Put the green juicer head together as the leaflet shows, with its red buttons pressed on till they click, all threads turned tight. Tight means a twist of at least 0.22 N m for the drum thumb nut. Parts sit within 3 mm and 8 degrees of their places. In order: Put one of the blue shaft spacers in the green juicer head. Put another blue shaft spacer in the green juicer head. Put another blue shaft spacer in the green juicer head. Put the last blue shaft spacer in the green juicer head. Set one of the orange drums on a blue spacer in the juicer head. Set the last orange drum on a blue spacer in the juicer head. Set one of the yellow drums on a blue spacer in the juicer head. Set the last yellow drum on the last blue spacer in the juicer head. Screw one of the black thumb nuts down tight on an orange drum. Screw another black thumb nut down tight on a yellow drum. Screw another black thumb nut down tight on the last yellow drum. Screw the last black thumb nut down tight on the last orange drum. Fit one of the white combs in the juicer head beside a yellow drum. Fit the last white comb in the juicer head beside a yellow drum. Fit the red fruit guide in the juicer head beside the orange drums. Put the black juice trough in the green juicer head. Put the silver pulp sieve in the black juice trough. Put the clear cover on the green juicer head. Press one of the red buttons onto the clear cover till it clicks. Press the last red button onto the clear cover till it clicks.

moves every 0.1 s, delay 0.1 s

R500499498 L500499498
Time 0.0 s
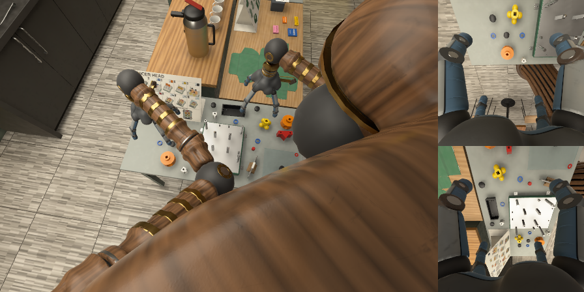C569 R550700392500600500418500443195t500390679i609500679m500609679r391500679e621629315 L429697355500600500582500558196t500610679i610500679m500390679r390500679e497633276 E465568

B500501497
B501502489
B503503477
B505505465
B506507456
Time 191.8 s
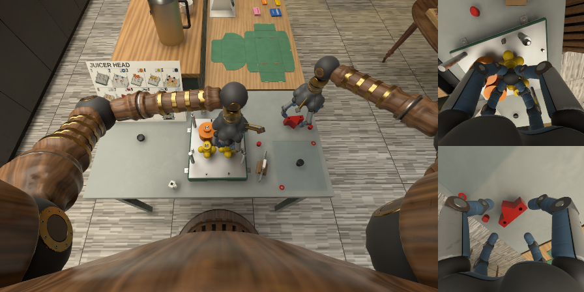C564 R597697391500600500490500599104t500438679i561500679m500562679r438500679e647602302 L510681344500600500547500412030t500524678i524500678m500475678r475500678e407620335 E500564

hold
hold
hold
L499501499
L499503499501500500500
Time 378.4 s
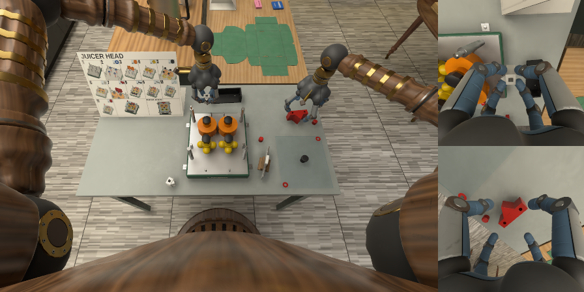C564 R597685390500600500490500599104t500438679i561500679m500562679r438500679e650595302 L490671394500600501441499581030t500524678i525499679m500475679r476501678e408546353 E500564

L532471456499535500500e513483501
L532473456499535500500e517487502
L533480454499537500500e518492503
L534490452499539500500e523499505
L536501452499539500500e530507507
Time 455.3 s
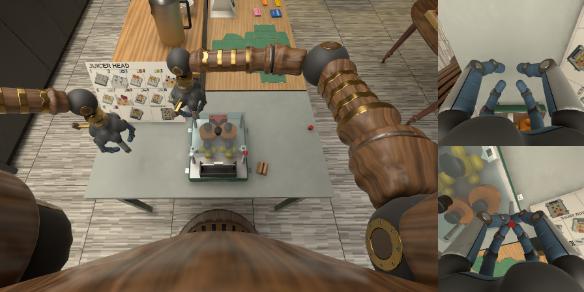C564 R472678378503600504459497591014t500485678i517500678m499519678r483500678e571591353 L396689345500600500430500571042t500531678i531500679m500469679r469500679e338551290 E500564

hold
R501498500500500500500t500515491i479500487m500478487r522500487
Rt500499500i499500500m500499500r501500500
R501499499i501500500m500501500r499500500
Rt500499500i501500500m500501500r499500500
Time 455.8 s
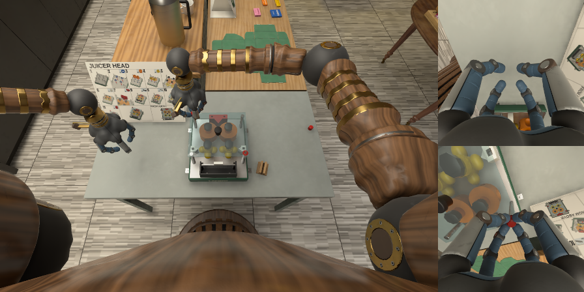C564 R472678379503600504459498591018t500482679i519500679m500520679r481500680e570591353 L396689345500600500430500571042t500531678i531500679m500469679r469500679e338551290 E500564

R501497499t500499499i501500499m500502499r499500499
R501492499t500498499i502500499m500502499r498500499
R501484499t500494499i506500499m500505499r495500499
R501480499t500494500i506500500m500504500
R501487498i503500501m500502500
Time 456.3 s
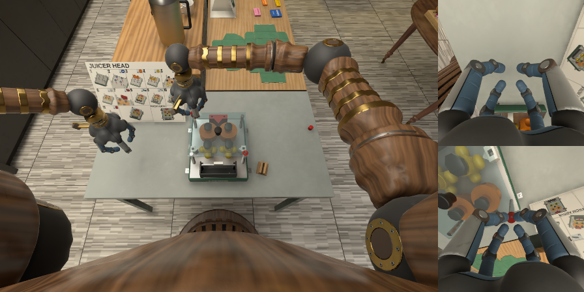C564 R472672379503600504459497591028t500477678i524500677m500525678r477500678e571588354 L396689345500600500430500571042t500531678i531500679m500469679r469500679e338551290 E500564

Rm500500501
R501499499
hold
R502498499t500498500i502500500m500502500r498500500
R507494499e503494501
R514489500
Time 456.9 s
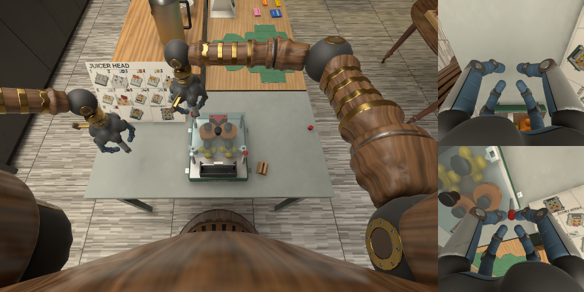C564 R473670379503600504459498591033t500474678i526500679m500526679r474500678e572587354 L396689345500600500430500571042t500531678i531500679m500469679r469500679e338551290 E500564

R527492500
R540498500499501500500
R550502500499502501500e544501491
R557504501e548500488
R560505501499501500500e550501484
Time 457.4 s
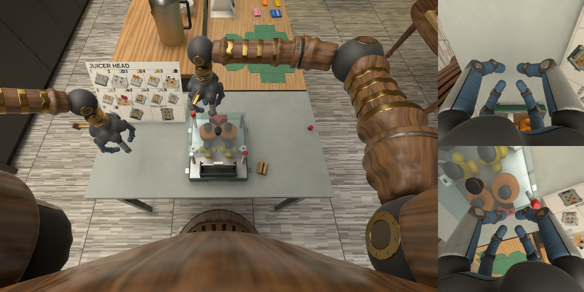C564 R495669380502600504460497592034t500473678i527500679m500527679r474500678e594586350 L396689345500600500430500571042t500531678i531500679m500469679r469500679e338551290 E500564

R560505501499501500500e549501481
R560505501499502500500e547500479
R560505501e545499477
R560505501e543499475
R560506501499501500500e541499473
